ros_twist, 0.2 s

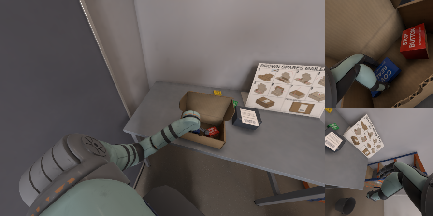R 497 -222 375, 2 -37 -93, 98 -18 9, 51, tips 13 8 105, 17 71 105, 3 71 105. L 503 177 23, 0 0 -100, -95 -30 0, 51, tips 12 -11 105, 18 -75 107, 4 -73 105. Base. Head 39 40. Camera 112 53 576, 53 48 -70, 62 -78 -6

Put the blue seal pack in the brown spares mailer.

right_twist: {linear: {x: 0.000, y: 0.000, z: 0.000}, angular: {x: 0.00, y: 0.00, z: 0.00}}
right_gripper: {position: 0.051}
right_thumb: {thumb_x: 0.000, thumb_y: 0.000, thumb_z: 0.000}
right_index: {index_x: 0.000, index_y: 0.000, index_z: 0.000}
right_middle: {middle_x: 0.000, middle_y: 0.000, middle_z: 0.000}
left_twist: {linear: {x: -0.002, y: -0.002, z: -0.020}, angular: {x: 0.00, y: 0.00, z: 0.00}}
left_gripper: {position: 0.036}
left_thumb: {thumb_x: 0.000, thumb_y: 0.000, thumb_z: 0.000}
left_index: {index_x: 0.000, index_y: 0.000, index_z: 0.000}
left_middle: {middle_x: 0.000, middle_y: 0.000, middle_z: 0.000}
cmd_vel: {linear: {x: 0.000, y: 0.000}, angular: {z: 0.00}}
head: {pan: 0.00, tilt: 0.00}
